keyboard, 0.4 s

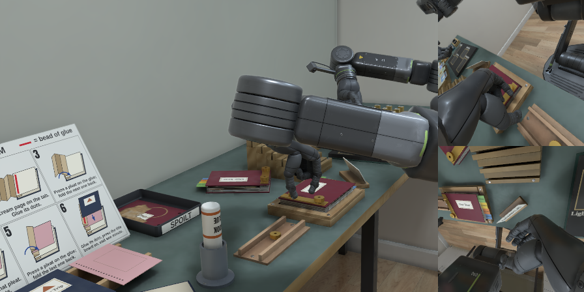R 364 313 1407, 15 12 -98, -14 98 10, 26, tips 16 26 125, 21 67 126, 4 67 125, -12 68 121, -27 69 110. L 162 408 1075, -1 100 0, -87 -1 -50, 19, tips 15 -23 124, 15 -71 125, 6 -43 74, -10 -40 66, -21 -40 59. Base. Camera 495, -2 26 96, 100 6 0

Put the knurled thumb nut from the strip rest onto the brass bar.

L> a14 s12 q37
